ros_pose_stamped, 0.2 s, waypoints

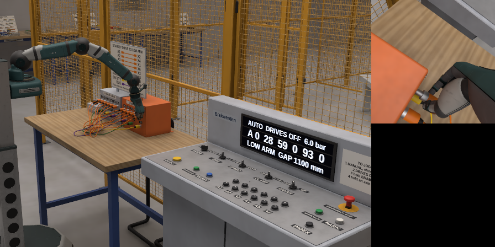R 677 -212 983, 16 57 -81, -6 -81 -58, 5, tips 13 33 124, 15 62 126, 7 45 62. Base. Camera -906 -2777 1824, 58 76 -28, 80 -60 2
pose: {position: {x: 0.6771, y: -0.2121, z: 0.9832}, orientation: {x: -0.950, y: 0.053, z: -0.066, w: 0.302}}
gripper: {position: 0.0052}
thumb: {thumb_x: 0.0134, thumb_y: 0.0332, thumb_z: 0.1241}
index: {index_x: 0.0153, index_y: 0.0616, index_z: 0.1255}
middle: {middle_x: 0.0070, middle_y: 0.0452, middle_z: 0.0620}
base: {forward: 0.0000, left: 0.0000, turn_left: 0.000}

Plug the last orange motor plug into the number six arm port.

pose: {position: {x: 0.6776, y: -0.2127, z: 0.9820}, orientation: {x: -0.949, y: 0.054, z: -0.063, w: 0.303}}
gripper: {position: 0.0000}
thumb: {thumb_x: 0.0163, thumb_y: 0.0454, thumb_z: 0.1200}
index: {index_x: 0.0171, index_y: 0.0485, index_z: 0.1216}
middle: {middle_x: 0.0069, middle_y: 0.0452, middle_z: 0.0620}
base: {forward: -0.0001, left: 0.0000, turn_left: 0.000}
